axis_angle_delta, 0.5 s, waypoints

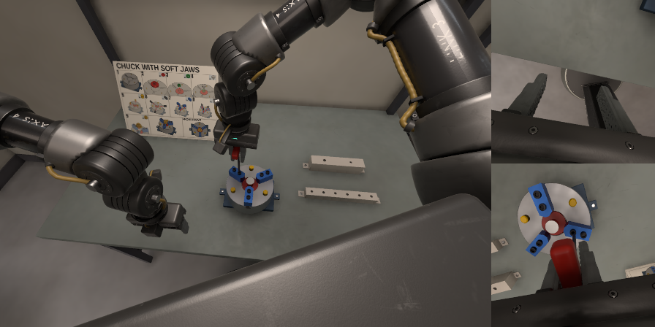R 461 -104 1031, -2 1 -100, 46 89 0, 17. L 332 121 973, 0 0 -100, -38 -92 0, 69. Base. Head -17 56. Camera 119 -22 1510, 54 -17 -83, -30 -95 0

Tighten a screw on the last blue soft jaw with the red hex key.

right position: -0.4 0.0 -1.1; rotation: 0.00 0.05 1.00 3.9; gripper: 0.0
left position: 0.0 0.0 0.0
base: 0.0 0.0 0.0
